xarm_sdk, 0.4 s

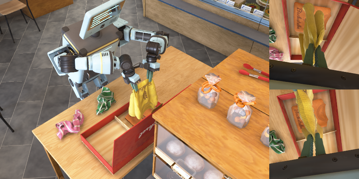R 553 -53 325, 17 17 -97, 98 -1 17, 8. L 549 69 323, 18 -31 -93, 98 -1 19, 7. Base. Camera 1422 -820 1433, -54 47 -69, 67 74 -2
right.set_servo_cartesian([552.6, -52.9, 325.5, 169.8, -9.7, 91.0])
right.set_gripper_position(60)
left.set_servo_cartesian([549.3, 68.7, 322.9, 168.4, 17.7, 86.0])
left.set_gripper_position(51)
base.move(0.0, 0.0, 0.0)

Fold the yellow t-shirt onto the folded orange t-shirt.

right.set_servo_cartesian([609.7, -52.0, 320.5, 163.1, -9.3, 92.2])
right.set_gripper_position(61)
left.set_servo_cartesian([606.3, 69.9, 318.8, 161.3, 17.2, 84.0])
left.set_gripper_position(31)
